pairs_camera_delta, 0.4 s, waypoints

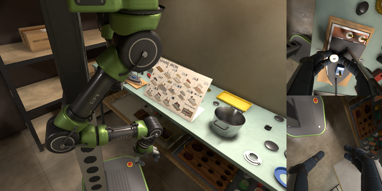R 29 327 871, 25 72 65, 91 -41 11, 49, tips 0 -34 146, 12 32 147, -12 32 147. L -123 -173 1458, -5 82 58, 61 -44 66, 14, tips 0 17 145, 12 -14 146, -12 -13 146. Base. Camera 775, 4 -81 -59

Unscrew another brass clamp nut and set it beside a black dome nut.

R: position x=+0 y=+0 z=+0 grip=+1 thumb thumb_x=+0 thumb_y=+0 thumb_z=+0 index index_x=+0 index_y=+0 index_z=+0 middle middle_x=+0 middle_y=+0 middle_z=+0 | L: position x=+0 y=-1 z=+0 rotation rx=+0.3 ry=+0.0 rz=-0.1 grip=+4 thumb thumb_x=+0 thumb_y=+2 thumb_z=+0 index index_x=+0 index_y=-3 index_z=+0 middle middle_x=+0 middle_y=-3 middle_z=+0 | base forward=+0 left=+0 turn_left=+0.0
